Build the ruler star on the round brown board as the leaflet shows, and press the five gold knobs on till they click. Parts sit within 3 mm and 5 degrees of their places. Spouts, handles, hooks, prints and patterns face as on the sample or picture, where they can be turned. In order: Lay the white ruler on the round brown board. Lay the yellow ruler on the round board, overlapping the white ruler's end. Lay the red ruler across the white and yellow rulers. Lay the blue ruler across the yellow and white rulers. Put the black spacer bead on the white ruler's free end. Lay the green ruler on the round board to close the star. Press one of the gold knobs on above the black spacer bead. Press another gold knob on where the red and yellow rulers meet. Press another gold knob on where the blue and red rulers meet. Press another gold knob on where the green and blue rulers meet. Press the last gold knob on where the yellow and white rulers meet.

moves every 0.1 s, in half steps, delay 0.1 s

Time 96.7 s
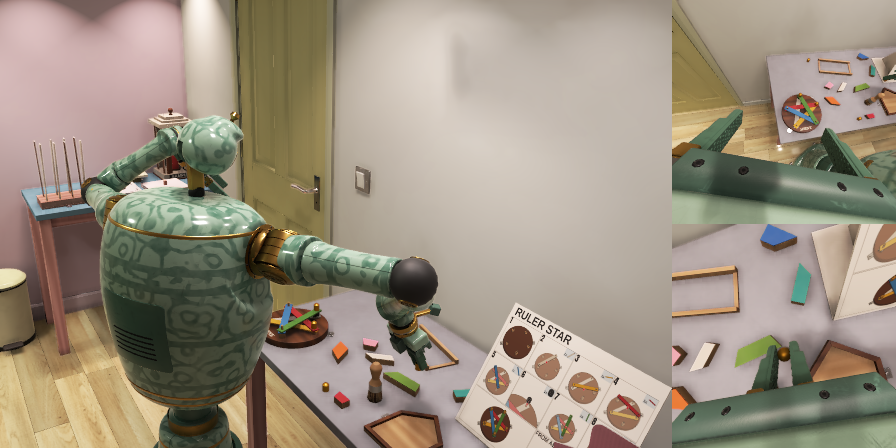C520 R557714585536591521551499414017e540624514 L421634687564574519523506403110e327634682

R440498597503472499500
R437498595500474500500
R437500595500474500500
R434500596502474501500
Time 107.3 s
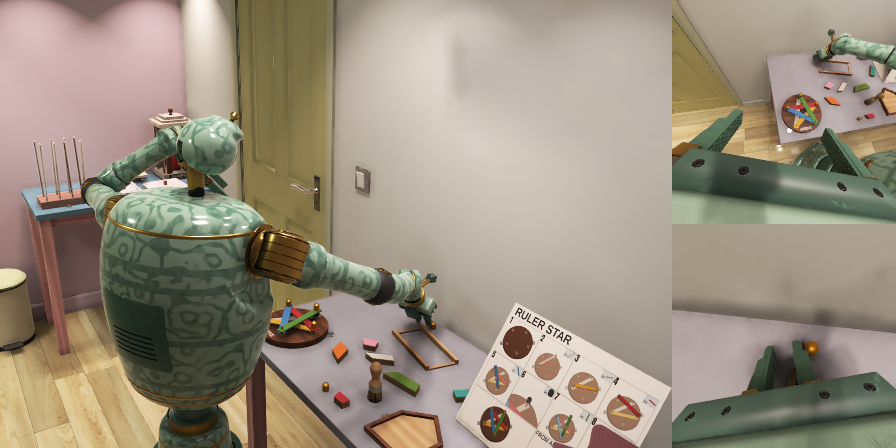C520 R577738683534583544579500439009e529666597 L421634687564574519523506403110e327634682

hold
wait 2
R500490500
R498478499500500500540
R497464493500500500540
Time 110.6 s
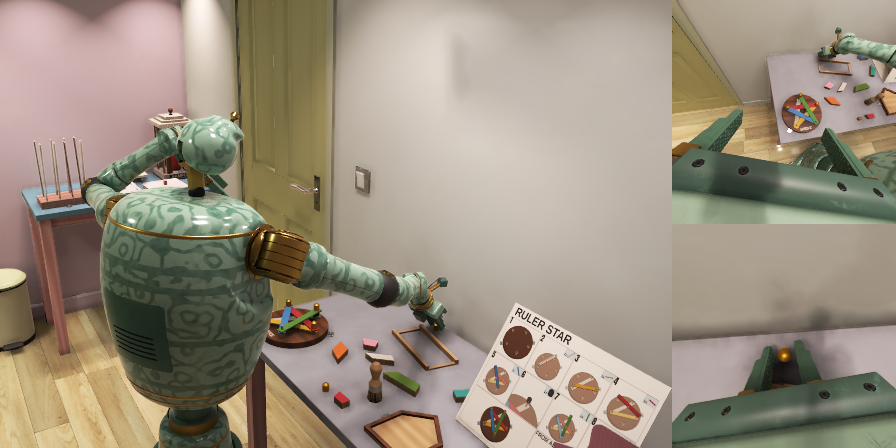C520 R586738676545581539566500425030e531667594 L421634687564574519523506403110e327634682

hold
hold
R498498499500500500470
hold
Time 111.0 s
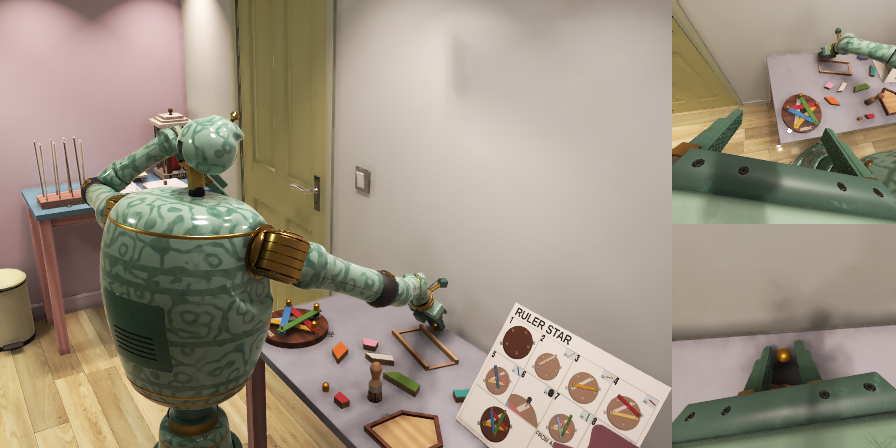C520 R586738676545581539566500425029e531667594 L422634687564574519523506403110e327634682

hold
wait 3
R491490492
R480478483
R463458465
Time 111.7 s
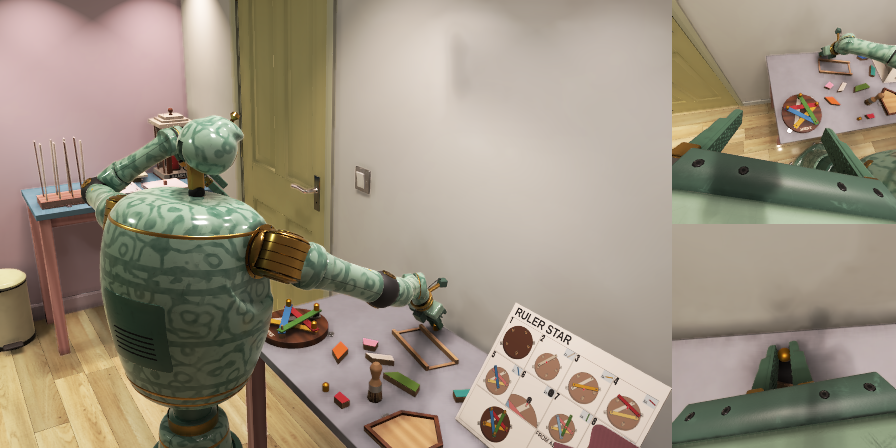C520 R586737675545581539566500424017e532667593 L421634687564574519523506403110e327634682

R448440451e550480411
R435430441
R429430440499498502500
R419436445499496502500
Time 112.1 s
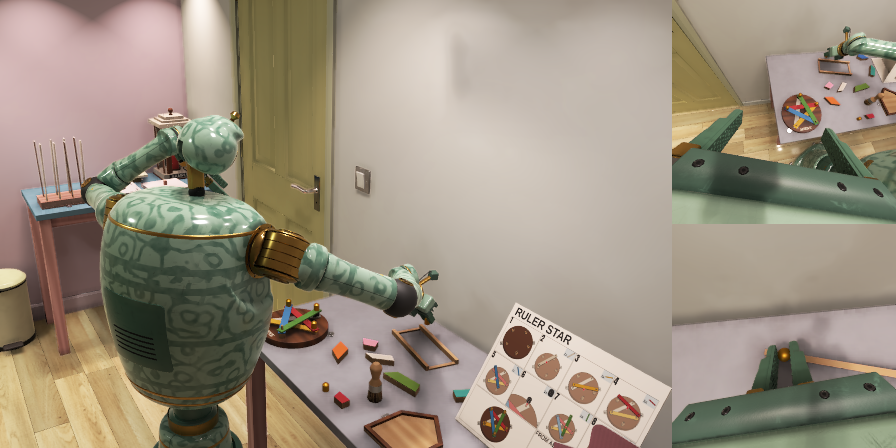C520 R576726666545580539566500424017e541664576 L422634687564574519522506403110e327634681

R410444452499492502500
R398460463499484502500
R389474474499478502500
R381488483499474502500
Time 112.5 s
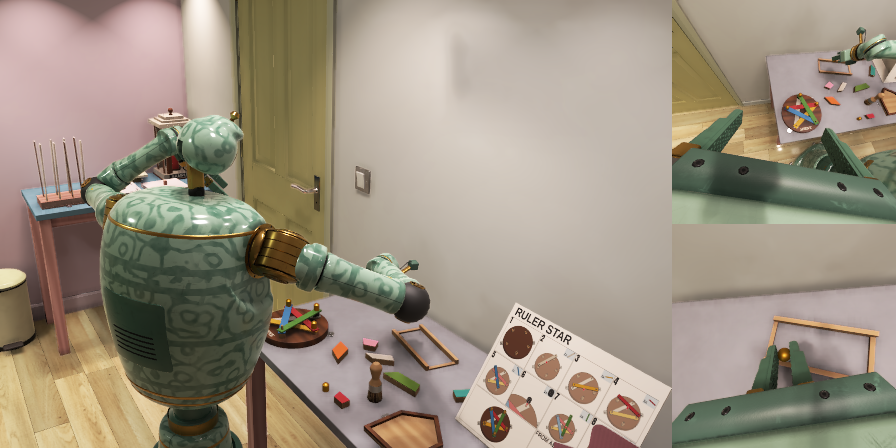C520 R557715656542580542570500429017e546660563 L421634687564574519522506403110e327634682

R380494490500472500500
R379498491500472500500
R376498492499472502500
R379498491499472502500
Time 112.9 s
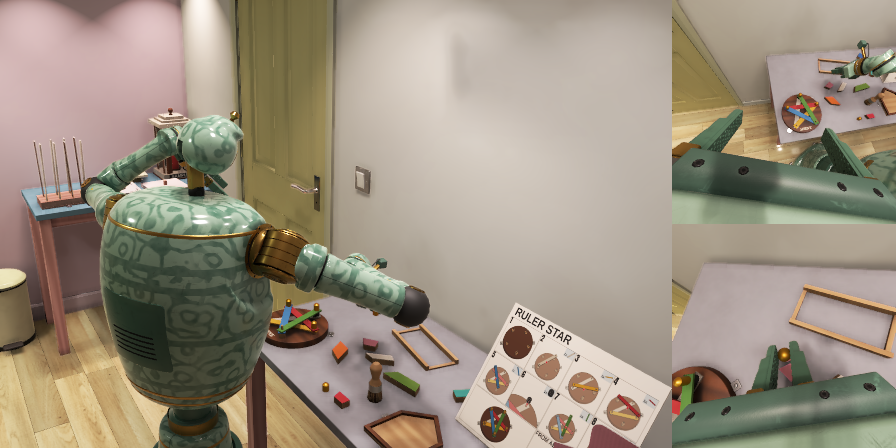C520 R533713654534580549582500443017e545662562 L422634687564574519522506403110e327634682

R379498491500470500500
R380498490500470500500
R380496490499472502500
R380496490499472502500
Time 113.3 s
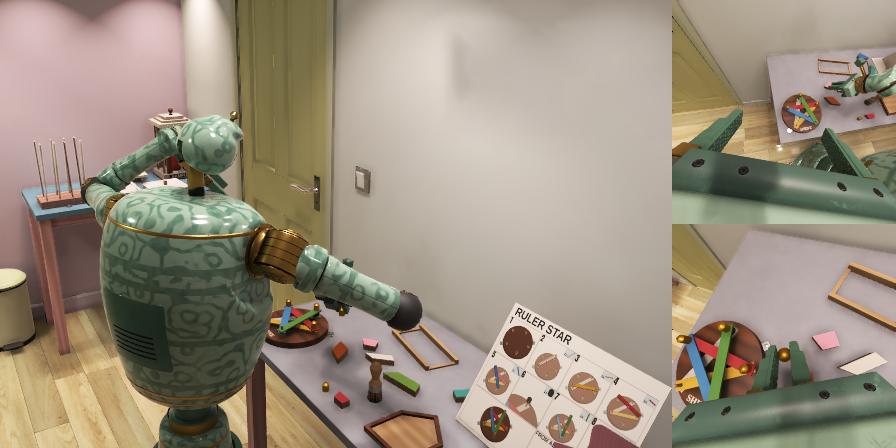C520 R507713652523581555592499462017e541667567 L422634687564574519523506403110e327634682

R380498490500472500500
R380500490500472500500
R384502490500472500500
R399516492500476500500
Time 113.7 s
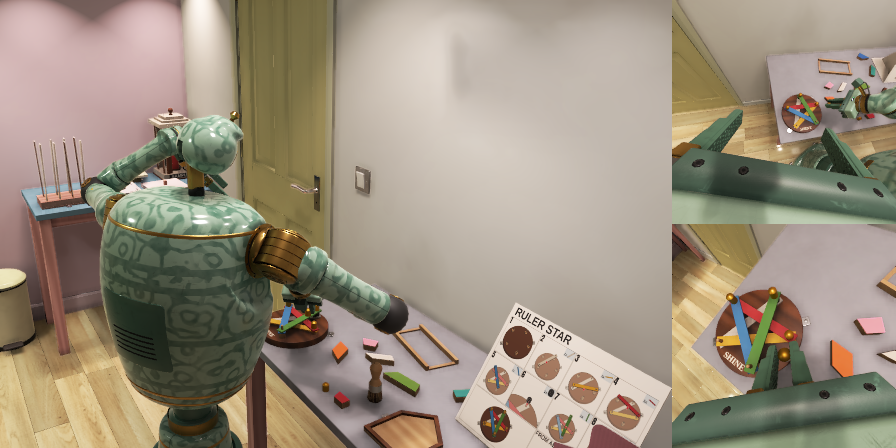C520 R482713650511581558598499481017e534675576 L421634687564574519523506403110e327634682

R423528492501482503500
R454532495501490503500
R483528497
R497518498500498500500
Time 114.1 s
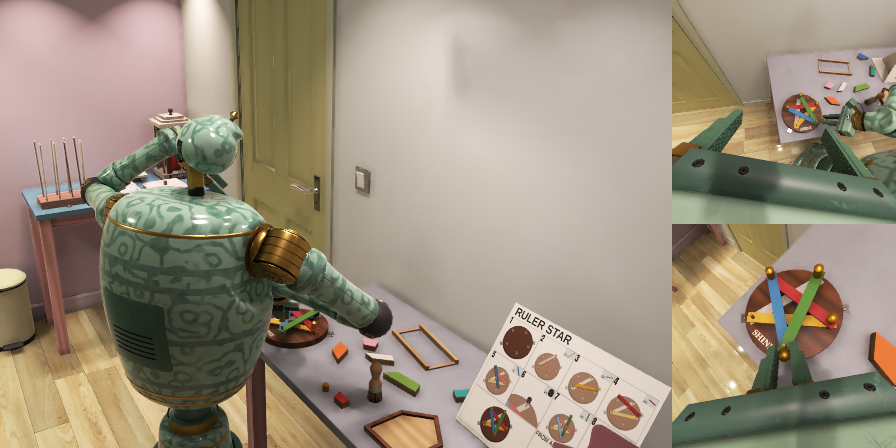C520 R465718649503581559600500494017e526681582 L421634687564574519523506403110e327634682

hold
hold
hold
hold
R502502508
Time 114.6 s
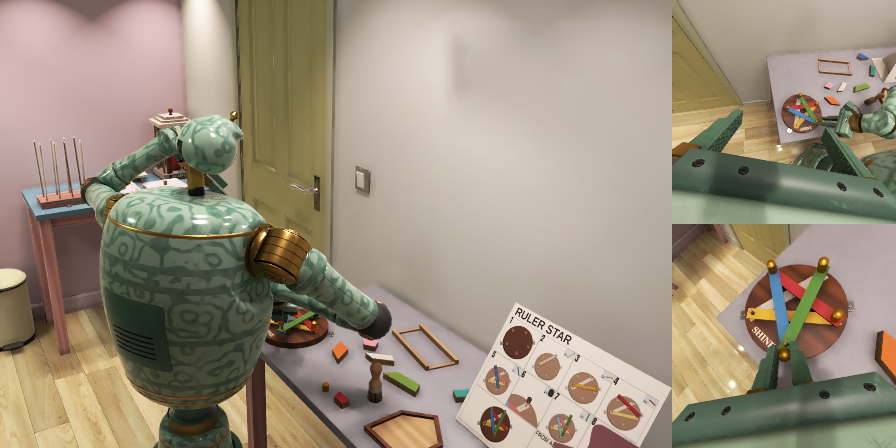C520 R465720649503581559600500495017e526682581 L421634687564574519523506403110e327634682

R502506515
R501508522
R501510522
R502514515
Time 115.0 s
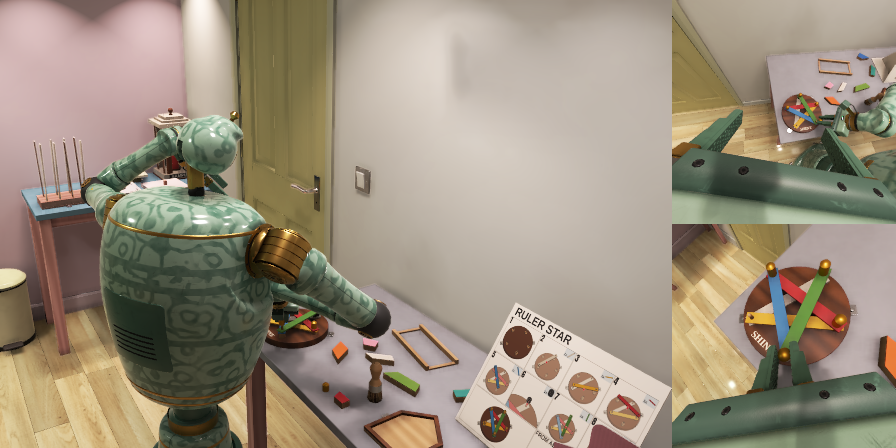C520 R465721652503581559600500495017e526681582 L421634687564574519523506403110e327634682

R502520508
R501522503
R500524500
R501522503
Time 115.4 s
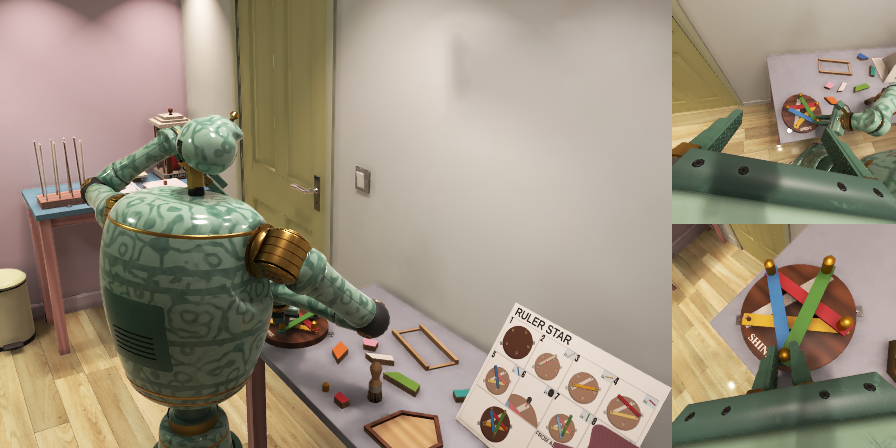C520 R465726654503581559600500495017e525682583 L421634687564574519523506403110e327634682

R501520503
hold
R502518504
hold
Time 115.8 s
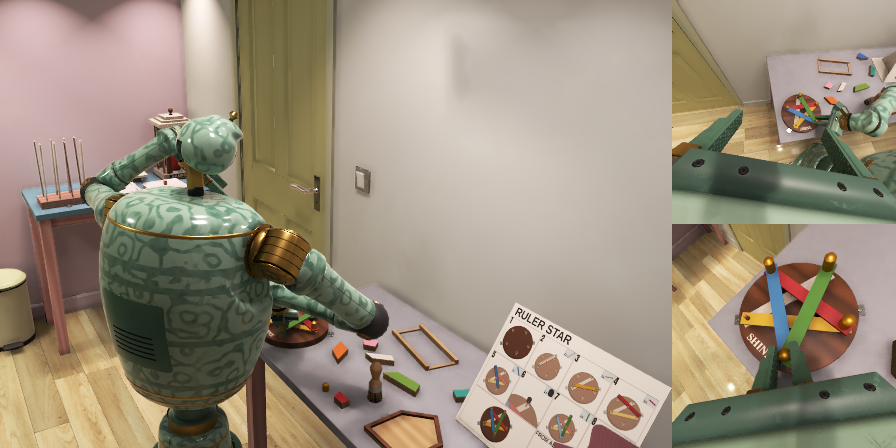C520 R465727654503580560600500495017e525682582 L421634686564574519522506403110e327634681

hold
R502510501
R502504501
R501500498
R501496498
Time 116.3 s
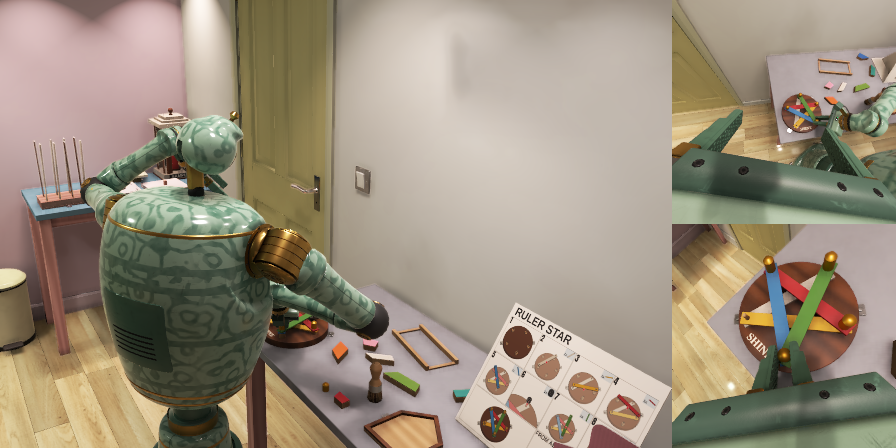C520 R465727654503581559600500495017e525682582 L421634687564574519523506403110e327634682

hold
R501494498
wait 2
R501494498500500500511
hold
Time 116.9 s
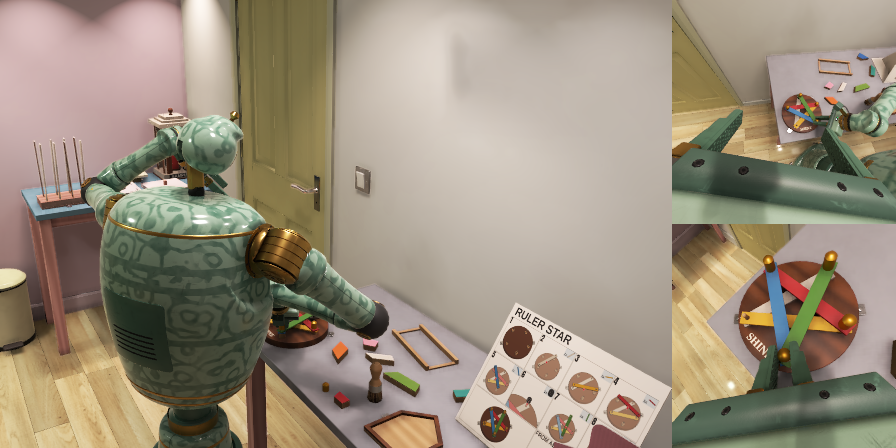C520 R465727654503581559600500495020e525682583 L421634687564574519523506403110e327634682

hold
hold
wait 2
R500486500 L511508490500502500460
R501468498 L524520480499506502460
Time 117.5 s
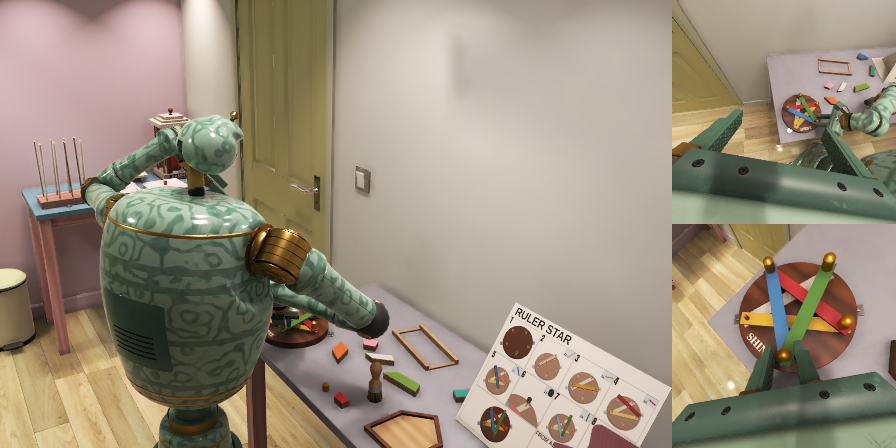C520 R466726654503581559600500495028e525682583 L421634687564574519522506403110e327634682

R511442497 L544536463500510504460
R528426493 L559550449499514506462
R554428489 L570558440499516506500
R579440483 L572562436499516506500
